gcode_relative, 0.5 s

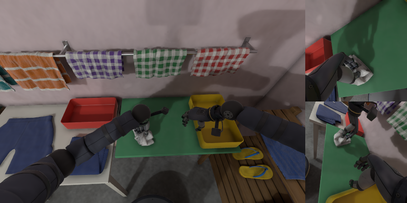R 470 -190 933, 0 0 -100, 53 85 0, 44, tips 15 18 124, 21 76 126, 4 77 125, -13 77 121, -27 79 109. L 460 35 881, -35 -11 -93, -90 -26 36, 2, tips 16 -41 123, 21 -59 126, 4 -58 125, -13 -52 121, -28 -54 109. Base. Head 0 50. Camera 127 0 1533, 64 0 -77, 0 -100 0

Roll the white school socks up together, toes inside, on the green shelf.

T1 G91 G1 X0.0 Y0.0 Z0.0 A0.0 B0.0 C0.0 S43.8
T2 G91 G1 X12.2 Y10.0 Z-11.2 A-2.5 B9.9 C5.3 S0.0
T2 M100 (index) 0.3 1.0 0.2
T2 M100 (ring) 0.0 1.2 0.1
T2 M100 (little) 0.0 1.0 0.0
